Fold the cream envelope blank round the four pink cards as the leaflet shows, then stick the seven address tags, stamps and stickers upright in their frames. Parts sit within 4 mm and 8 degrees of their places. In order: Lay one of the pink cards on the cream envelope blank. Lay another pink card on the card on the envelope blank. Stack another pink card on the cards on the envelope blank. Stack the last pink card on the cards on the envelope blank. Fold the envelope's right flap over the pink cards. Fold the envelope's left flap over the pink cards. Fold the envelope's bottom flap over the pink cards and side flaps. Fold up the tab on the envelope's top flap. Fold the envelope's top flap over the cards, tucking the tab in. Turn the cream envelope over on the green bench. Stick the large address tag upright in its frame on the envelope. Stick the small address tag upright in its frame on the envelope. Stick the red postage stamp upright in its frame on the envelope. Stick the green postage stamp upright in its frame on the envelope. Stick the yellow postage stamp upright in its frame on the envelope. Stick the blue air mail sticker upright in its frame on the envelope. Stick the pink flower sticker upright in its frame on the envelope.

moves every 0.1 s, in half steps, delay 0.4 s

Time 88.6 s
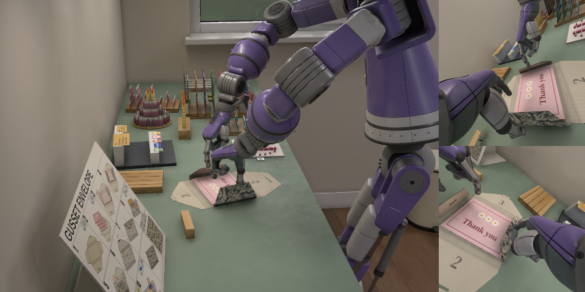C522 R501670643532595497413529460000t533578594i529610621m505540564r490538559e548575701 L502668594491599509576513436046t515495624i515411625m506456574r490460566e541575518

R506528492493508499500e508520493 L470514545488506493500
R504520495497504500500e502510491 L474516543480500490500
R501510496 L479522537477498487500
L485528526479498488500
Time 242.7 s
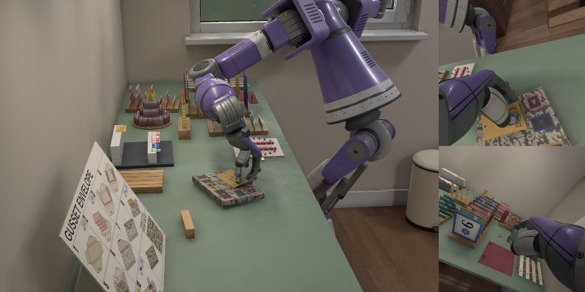C522 R559615841490599490401490500000t533578594i529610621m505540564r490538559e660583837 L515676614480597485426475438023t514472625i524434625m506435625r490460566e488617678

L500502500504500495500
L498502499507500491500
L497502498511500486500
L497504498514500483500
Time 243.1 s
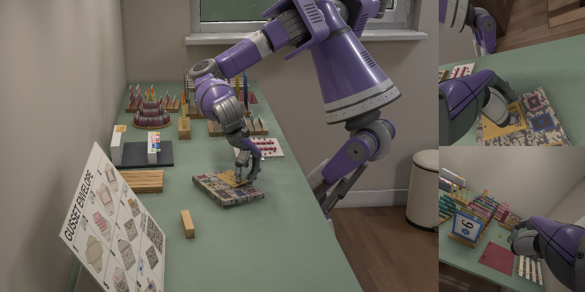C522 R559615841490599490401490500000t533578594i529610621m505540564r490538559e660583837 L515676614480597485426475438024t514472625i524434625m506434625r490460566e488617678

L497506498515500481500e505490474
L498504496515500484500
L495504496514502485500
L498504499509502489500t501500500
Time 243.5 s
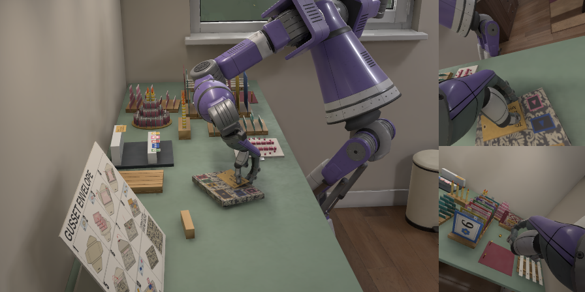C522 R559615841490599490401490500000t533578594i529610621m505540564r490538559e660583837 L515676614486599490425483437024t514472625i524434625m506434625r490460566e489617676

L497504500505500494500
hold
L500506500
hold
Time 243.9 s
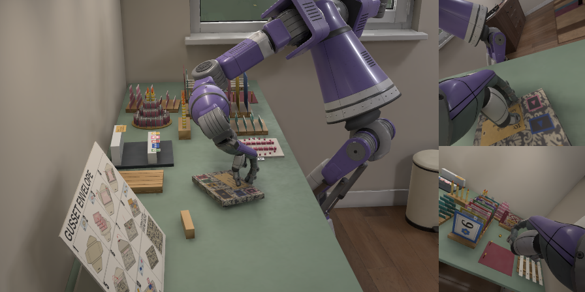C522 R559615841490599490401490500000t533578594i529610621m505540564r490538559e660582837 L515677614499600501423500436024t514472624i524434625m506433625r490460566e491616671

Lt502499500
Le497496500
L498500503500502500500
L494492505501506498500e488486509
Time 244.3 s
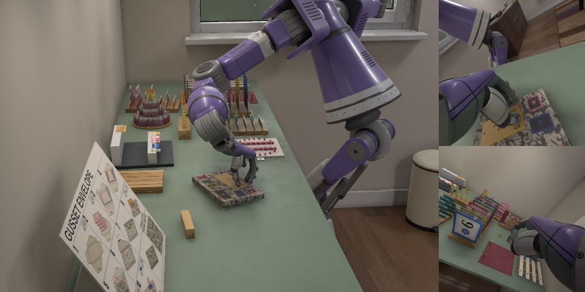C522 R559615841490599490401490500000t533578594i529610621m505540564r490538559e660583837 L515677614502600503423503436024t514473624i524434625m506433625r490460566e491616670

L472486519501530493500e477484543
L445484535500560487500e471498589
L424488552501580483500t499500500e478516622
L417492557499588482500e491524632
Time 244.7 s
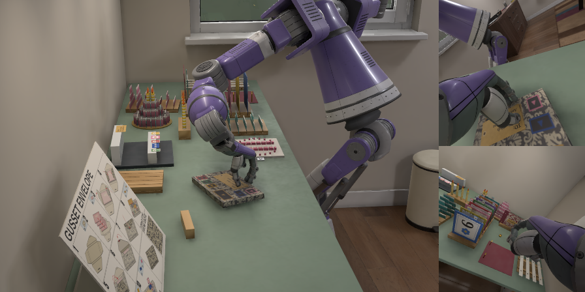C522 R559615841490599490401490500000t533578594i529610621m505540564r490538559e660583837 L515677614501600502423503436024t515472624i524434625m506433625r490460566e490615670

L434498545498572486500e502518605
L458506528499546492500
L481510511501522496500
L495514503
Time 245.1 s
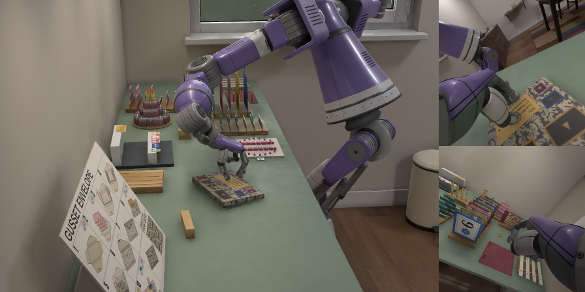C522 R559615841490599490401490500000t533578594i529610621m505540564r490538559e660583837 L505674620510599501406510469023t516472624i524434625m506433625r490460566e486615685

L503510502
L509506505
L511502506
L513502505
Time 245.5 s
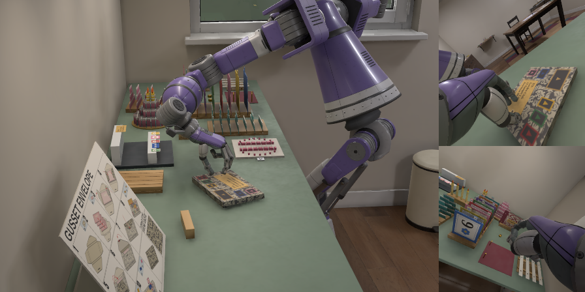C522 R559615841490599490401490500000t533578594i529610621m505540564r490538559e660583837 L496674627517598495402517505023t515472624i524434625m506433625r490460566e486618701

L512500504
L512502504
L508502503t500501500
hold
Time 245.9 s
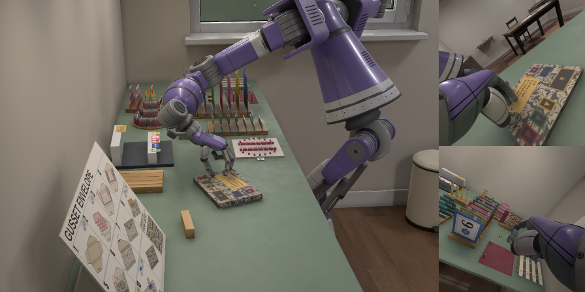C522 R559615841490599490401490500000t533578594i529610621m505540564r490538559e660583837 L497676627517598495402517506023t515472624i524434625m506433625r490460566e487619702

L502500501
hold
hold
L500494500
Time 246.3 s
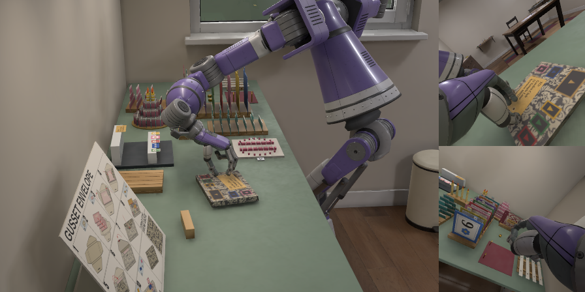C522 R559615841490599490401490500000t533578594i529610621m505540564r490538559e660583837 L499676628517598495402517506024t515472624i524434625m506433625r490460566e487620703

L501490498500498500500t500503500i500497500m500498500
L509488485501490506500t500509500i500492500m500492500
L517490468500480510500t500509500i500491500m500491500
L527496453501468516500
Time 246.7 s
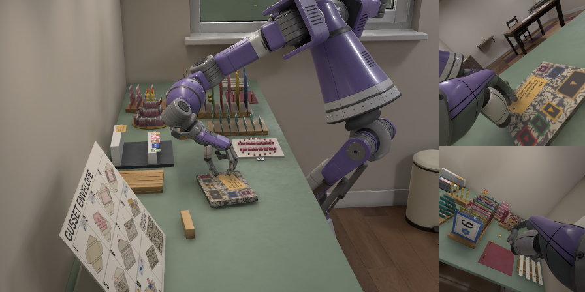C522 R559615841490599490401490500000t533578594i529610621m505540564r490538559e660583837 L499676628517598495402517506024t515472624i524434625m506433625r490460566e487620704

L531500443501462518500
L533502442501462518500
L533502442500462520500e502476410
L527504455501470516500
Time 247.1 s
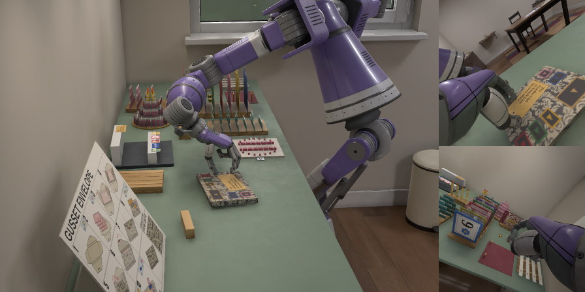C522 R559615841490599490401490500000t533578594i529610621m505540564r490538559e660583837 L501674625513599497401513499038t515479624i524427626m506427625r490460566e486618700

L517506472500482510500
L507506488499492504500
hold
hold
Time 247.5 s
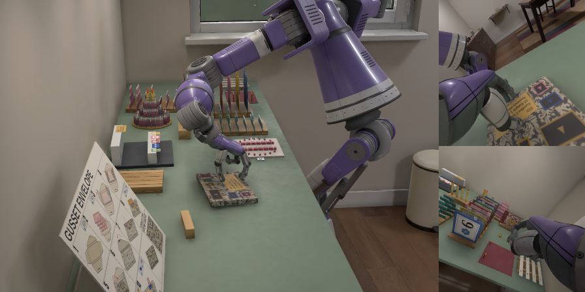C522 R559615841490599490401490500000t533578594i529610621m505540564r490538559e660583837 L507674614501600499404500472043t515482624i524425626m506424625r490460566e486614681

hold
L502504501
L503508500
L501508498
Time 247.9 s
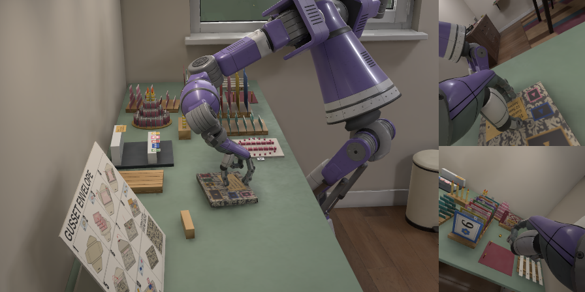C522 R559615841490599490401490500000t533578594i529610621m505540564r490538559e660583837 L509675610496600499407496464043t515482624i524425626m506424625r490460566e487613676

L498508499
hold
L500504500
hold
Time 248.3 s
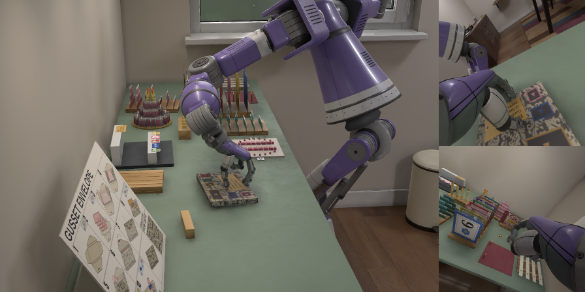C522 R559615841490599490401490500000t533578594i529610621m505540564r490538559e660583837 L510676610496600499407496464043t515482624i524425626m506424625r490460566e487613676

hold
Lt500496500i500503500m500503500
Lt500491500i500509500m500508500
Lt500497500i499501500m500501500
L499504502t500497499i499500499m500501499r500500498
Lr500500497
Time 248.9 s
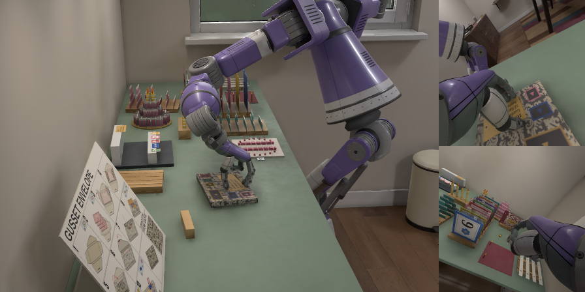C522 R559615841490599490401490500000t533578594i529610621m505540564r490538559e660583837 L510677610496600499407496464043t515482624i524425625m506424625r490460566e488614675

Lt500495500i500503500m500503500
Lt500495500r500500497
Lr500499498
Lr500499498
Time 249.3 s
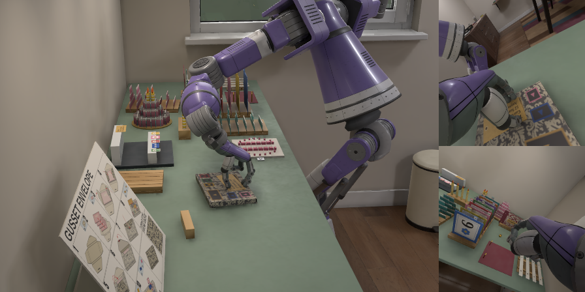C522 R559615841490599490401490500000t533578594i529610621m505540564r490538559e660583837 L510677610496600499407496464036t515478624i523428625m506427625r490460566e488614676

hold
hold
hold
hold
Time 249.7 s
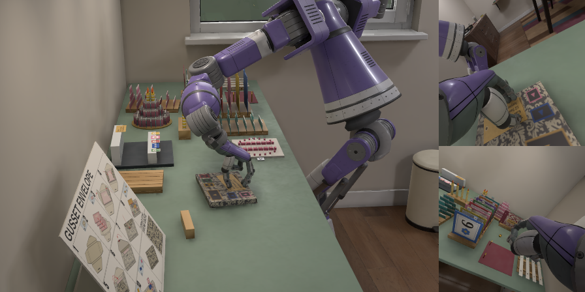C522 R559615841490599490401490500000t533578594i529610621m505540564r490538559e660583837 L510677610496600499407496464030t515474624i523430625m506428625r490459561e487614676

hold
L498502499t500500499
L498500499501500498500t500504500i500497500m500499500r500500502
L498498499502500497500t500508501i500494500m500496500r500501504
L498498499504500495500t500509501i500493500m500495500r500501505
L497500498502500494500t500508501
L497502498502500494500t500504500
L497504500
L497506500
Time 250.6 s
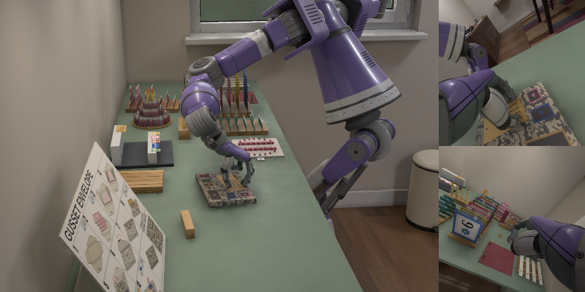C522 R559615841490599490401490500000t533578594i529610621m505540564r490538559e660583837 L509677610497600500407497464035t515477624i523428625m506427625r490459563e488614675

hold
L500506500t500503500
Lt500499500i500503500m500503500
Lt500492500i500508500m500509500
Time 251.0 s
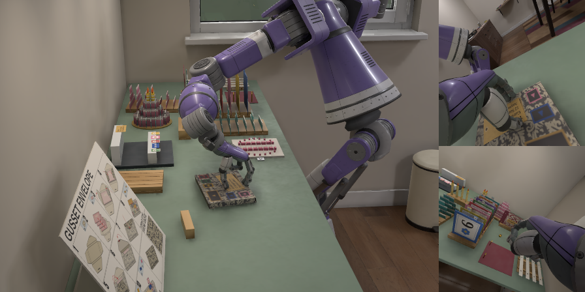C522 R559615841490599490401490500000t533578594i529610621m505540564r490538559e660583837 L509677610501600501407501464044t515482624i523423625m506424625r490460566e488614674

Lt500489500i500512500m500512500
Lt500496500i500501500m500501500
Lt501490498i500503499m500502498r500500497
Lt501489498i500503499m500503498
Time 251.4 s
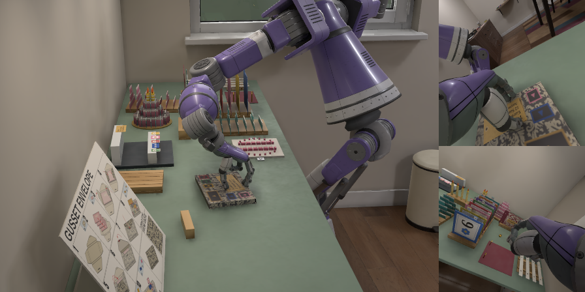C522 R559615841490599490401490500000t533578594i529610621m505540564r490538559e660583837 L509677610501600501407501464044t515482624i523424625m506424625r490460566e488614674

Lr500500497
Lm500503500r500500497
Li500502500r500500497
Lt500498500m500501500r500500497
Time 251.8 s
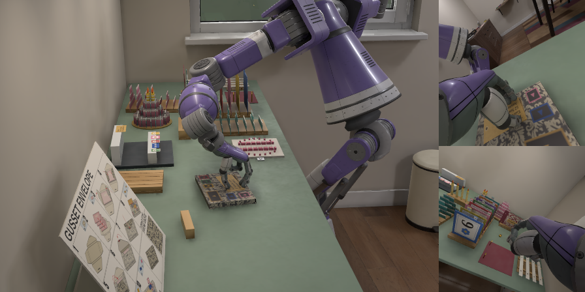C522 R559615841490599490401490500000t533578594i529610621m505540564r490538559e660583837 L509677609500600501407501464031t515477624i524431625m506431625r490460565e488614674

Lt500497500i500502500m500502500r500500497
Lm500502500r500499497
Lt500497500i500502500m500502500
Lt499505502i500499501m500498502r500500508
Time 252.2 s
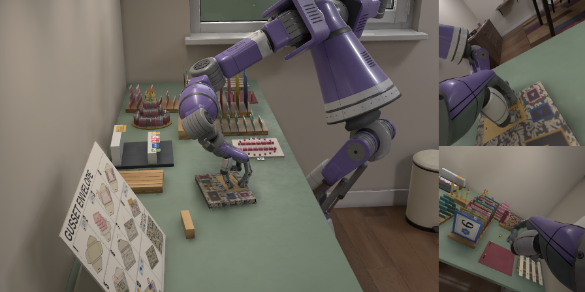C522 R559615841490599490401490500000t533578594i529610621m505540564r490538559e660583837 L509678610501600501407501464017t516467623i524436625m506436624r490460561e488614674

Lt499507502i500498501
Lm500498501r500500507
Lt499508502r500500502
L497504500
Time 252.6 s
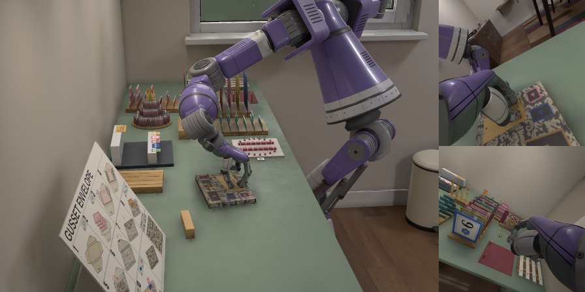C522 R559615841490599490401490500000t533578594i529610621m505540564r490538559e660583837 L509678610501600501407501464013t516466623i524438625m506438624r490459558e488614674

Lt499508501
hold
Lt500508501
hold
hold
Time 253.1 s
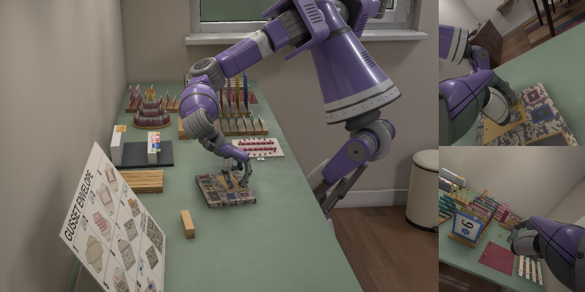C522 R559615841490599490401490500000t533578594i529610621m505540564r490538559e660583837 L509677610501600501407501464018t515468624i524436626m506436625r490460566e488614674

hold
L497498500
L499490502502500501500t500509501i500497500m500497500
L503486500504504511500t500513500i500491500m500491500
L506486499506508522500t500508499i500489500m500489500
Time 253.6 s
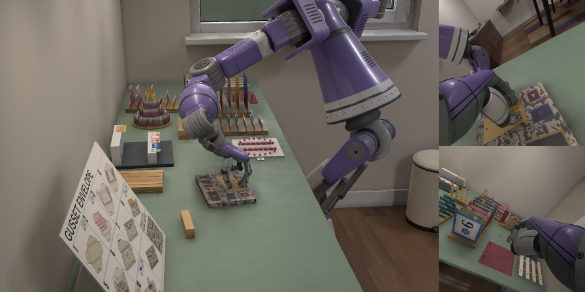C522 R559615841490599490401490500000t533578594i529610621m505540564r490538559e660583837 L509677610501600501407501464021t515471624i524436626m506436625r490460566e488614674

L508488499507510531500t500503499i500491500
L508490499508510532500
L508496499506506525500
L506500499505504516500
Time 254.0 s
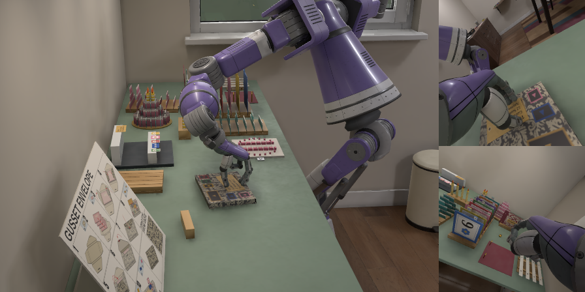C522 R559615841490599490401490500000t533578594i529610621m505540564r490538559e660583837 L509675610495600503406497466037t515482625i524430626m506430625r490460566e488613674

L500504500
L500508500
L500510500
L500508500
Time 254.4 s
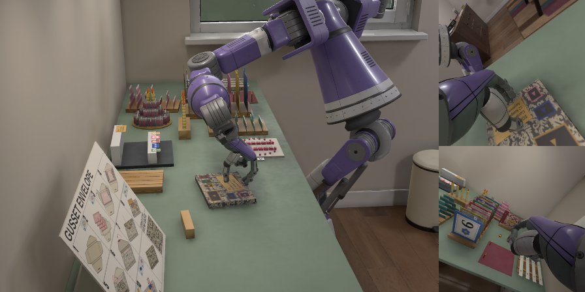C522 R559615841490599490401490500000t533578594i529610621m505540564r490538559e660583837 L510674610477597508407481470045t515483624i524424626m506424625r490460566e487609673

hold
hold
hold
hold
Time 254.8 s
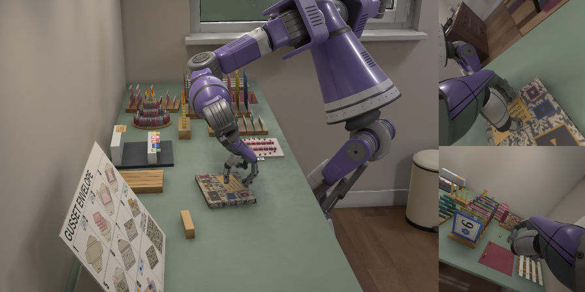C522 R559615841490599490401490500000t533578594i529610621m505540564r490538559e660583837 L510675610474596509407478471044t515483624i524424626m506424625r490460566e487609672

L500502500
L500504500
L500506500
hold
L497506500
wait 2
Li501498500
L496504499
L494506498
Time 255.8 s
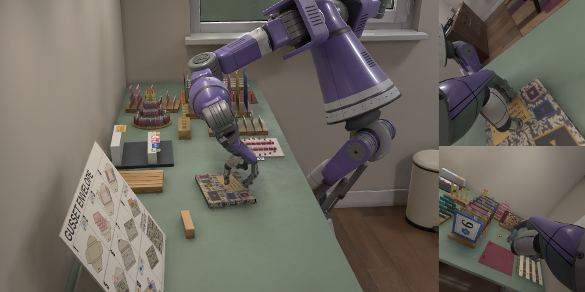C522 R559615841490599490401490500000t533578594i529610621m505540564r490538559e660583837 L510676610475596509407479471044t515483624i523425625m506424625r490460566e487610672

L494506498
L492506497
L490504497i501500501
L490506497
L491506498i501502501
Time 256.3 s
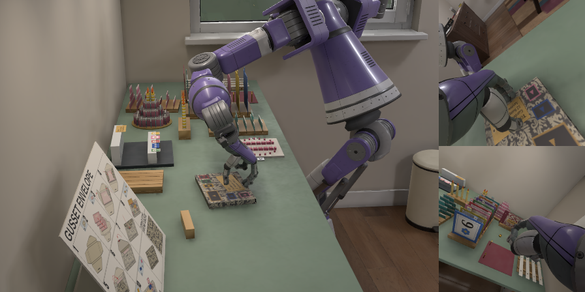C522 R559615841490599490401490500000t533578594i529610621m505540564r490538559e660583837 L510676610475596509407479470045t515483624i523423625m506424625r490460566e487610672

L491506498
L490506497i501504500
Li501505500
Li501505499
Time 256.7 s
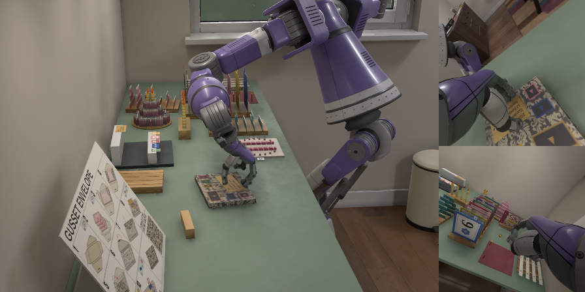C522 R559615841490599490401490500000t533578594i529610621m505540564r490538559e660583837 L509676609476597509407479470046t515483624i524421626m506424625r490460566e487609671

L496506499i500505499
hold
hold
hold
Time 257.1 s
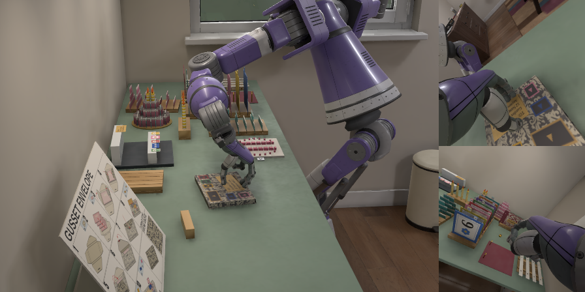C522 R559615841490599490401490500000t533578594i529610621m505540564r490538559e660583837 L508676609476597509407479470045t515483624i524422626m506424625r490460566e487609671

L498498499t500505500i500495501m500495500
L499494502t500507500i500492501m500493500
L497492510498494496500i500491500
L493490522494486488500i499495500
L483494538490476477500
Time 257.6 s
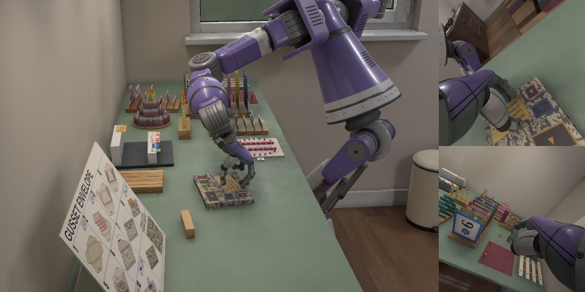C522 R559615841490599490401490500000t533578594i529610621m505540564r490538559e660583837 L508676609475596509407479471044t515483624i524425625m506424625r490460566e487609671

L475500549488468470500m500499500
L471504553489466466500
L473504550487466467500
L480506538490474474500
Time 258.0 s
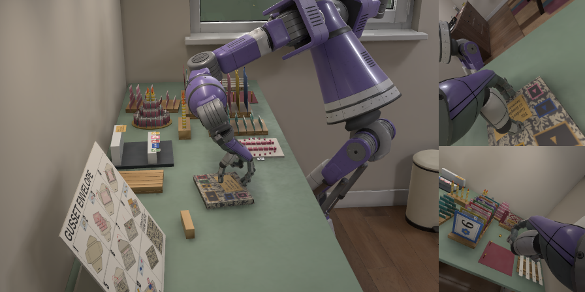C522 R559615841490599490401490500000t533578594i529610621m505540564r490538559e660583837 L507674611478597506408481467058t515489624i524417625m507417625r490460566e486609674

L487508523494484485500
L494512511498492493500
L498512503
L500510500
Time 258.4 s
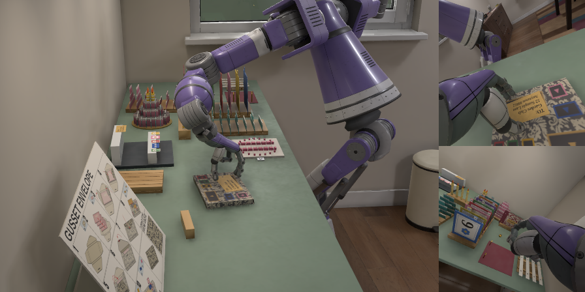C522 R559615841490599490401490500000t533578594i529610621m505540564r490538559e660583837 L502675621501600495415498447059t515490624i523416626m507417625r490460566e485612683

L500506500
hold
hold
L500504500499500502500
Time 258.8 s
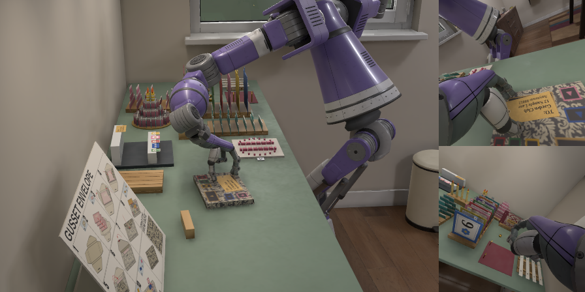C522 R559615841490599490401490500000t533578594i529610621m505540564r490538559e660583837 L501677624509599492420502440059t515490624i523416626m507417625r490460566e485614685

L500506500498500503500
L500506500
L500508500t501499500
hold
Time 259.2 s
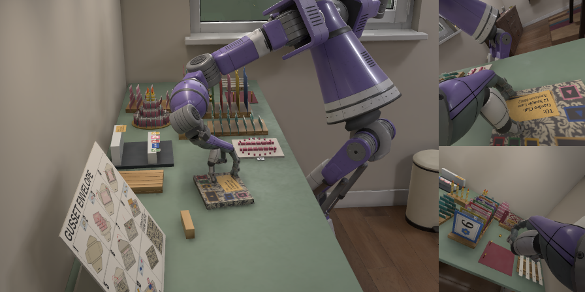C522 R559615841490599490401490500000t533578594i529610621m505540564r490538559e660583837 L501677624508599492420502440059t515490624i523416626m507417625r490460566e485614685

hold
Lt501499501
Lt501496501i500502500m500502501
Lt500494500i500507499m500505500
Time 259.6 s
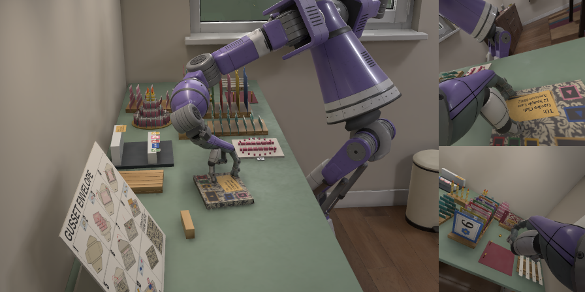C522 R559615841490599490401490500000t533578594i529610621m505540564r490538559e660583837 L501677624507599491420500440059t515490624i523416626m507417625r490460566e485614685

Lt501495500i500509500
Lt500491500i500505500
Lt500496500i500504500m500504501
Lt501496500m500504501
Lt501495500m500504501
Lm500505500
